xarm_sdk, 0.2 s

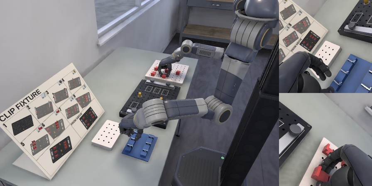R 440 -177 16, 1 0 -100, 100 -1 1, 21, tips 15 27 126, 24 63 126, 6 63 126, -10 40 66, -21 39 60. L 410 435 81, 0 0 -100, -90 43 0, 20, tips 15 -29 124, 24 -64 125, 6 -64 125, -10 -40 66, -22 -39 59. Base. Camera 196 962 709, 28 -76 -59, -94 -35 1
right.set_servo_cartesian([439.6, -177.5, 15.9, 179.7, -0.2, 89.3])
right.set_gripper_position(185)
right.move_thumb(15.0, 27.1, 125.8)
right.move_index(24.0, 62.6, 126.4)
right.move_middle(6.2, 63.4, 126.2)
right.move_ring(-9.7, 39.9, 66.3)
right.move_little(-21.0, 38.8, 59.6)
left.set_servo_cartesian([410.1, 435.1, 80.8, 179.8, 0.1, -115.2])
left.set_gripper_position(174)
left.move_thumb(14.7, -29.4, 124.3)
left.move_index(24.0, -64.0, 125.3)
left.move_middle(6.3, -64.1, 124.8)
left.move_ring(-10.1, -40.1, 66.1)
left.move_little(-21.6, -39.5, 59.1)
base.move(0.0, 0.0, 0.0)

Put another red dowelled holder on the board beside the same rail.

right.set_servo_cartesian([439.1, -177.8, 13.7, 179.6, -0.1, 89.3])
right.set_gripper_position(41)
right.move_thumb(16.0, 43.1, 121.2)
right.move_index(22.5, 55.1, 123.8)
right.move_middle(6.2, 55.3, 123.2)
right.move_ring(-9.7, 39.9, 64.3)
right.move_little(-21.0, 38.8, 57.6)
left.set_servo_cartesian([410.1, 434.9, 81.0, 179.8, 0.1, -115.2])
left.move_thumb(14.9, -29.8, 124.4)
left.move_index(24.0, -63.9, 125.4)
left.move_middle(6.3, -63.5, 124.8)
left.move_ring(-10.2, -40.1, 65.9)
left.move_little(-21.4, -39.5, 59.1)
base.move(0.0, -0.1, 0.0)
